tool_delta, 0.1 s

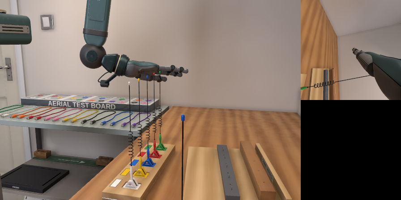R 40 148 871, 61 73 -31, 74 -39 54, 29, tips 53 104 74, 27 143 97, 4 153 102. Base. Camera 342, 0 19 98, 100 1 0

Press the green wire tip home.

R483520495504515520501t502499500i500500500m500500500 B500500500
